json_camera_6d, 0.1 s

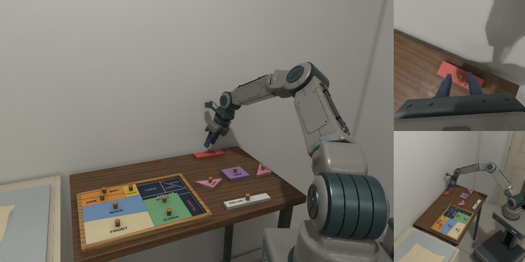R 56 51 1232, -34 75 56, 61 -27 74, 36. Base. Camera 554, 2 -93 -36
{"arm": {"position": [0.056, 0.051, 1.232], "rotation": [-0.714, -0.596, 0.368, 0.612, -0.275, 0.742], "gripper": 0.036}, "base": [0.000, 0.000, 0.000]}

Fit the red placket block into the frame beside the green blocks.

{"arm": {"position": [0.055, 0.056, 1.235], "rotation": [-0.713, -0.598, 0.367, 0.614, -0.278, 0.739], "gripper": 0.036}, "base": [0.000, 0.000, 0.000]}
